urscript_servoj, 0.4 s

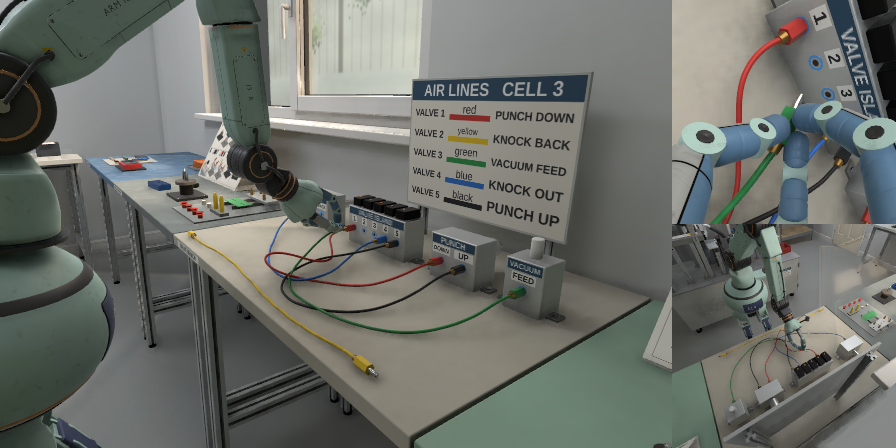R joints -10 39 126 7 -44 55, 539 87 73, 77 7 -63, 41 -82 41, 7, tips 0 -4 143, 13 7 147, -6 14 148. Torso joints 274. Base. Camera -2 -705 349, 55 79 -28, 82 -57 0
servoj([-0.1789, 0.6747, 2.2066, 0.1193, -0.7689, 0.9661])
rq_move(242)
set_thumb([0.000, -0.004, 0.143])
set_index([0.013, 0.007, 0.147])
set_middle([-0.006, 0.014, 0.148])
set_torso([0.274])
set_base([0.000, 0.000, 0.0000])

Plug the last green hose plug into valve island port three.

servoj([-0.2521, 0.7672, 2.0241, 0.6054, -0.7278, 0.8064])
rq_move(249)
set_thumb([0.000, 0.011, 0.134])
set_index([0.014, 0.007, 0.147])
set_middle([0.002, -0.003, 0.141])
set_base([0.000, 0.000, -0.0002])
